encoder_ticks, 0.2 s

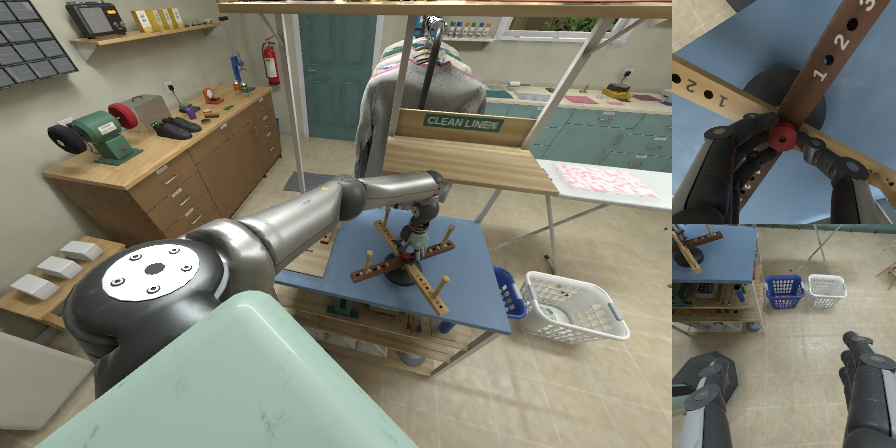R joints 72 134 -85 118 -38 31 146, 308 -574 1181, 63 27 -73, 49 -86 11, 126, tips 0 -75 145, 23 74 147, 0 74 147, -23 74 147. L joints 73 15 -84 40 -79 -12 22, 657 191 937, 0 1 -100, 3 100 1, 27, tips 0 21 144, 23 -15 145, 0 -24 146, -23 -15 145. Torso joints 886. Base. Head 42 46. Camera 113 52 1614, 52 47 -72, 67 -74 0
2865,3577,1079,3390,1614,2396,3708,126,0,-75,145,23,74,147,0,74,147,-23,74,147,2884,2217,1097,2505,1148,1906,2296,27,0,21,144,23,-15,145,0,-24,146,-23,-15,145,886,0,0,2048,2526,2569

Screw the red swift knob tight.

2865,3577,1079,3389,1615,2397,3708,126,0,-75,145,23,74,147,0,74,147,-23,74,147,2903,2217,1038,2523,1167,1953,2019,13,0,16,143,23,-17,146,0,-20,146,-23,-17,146,886,0,0,2048,2525,2569
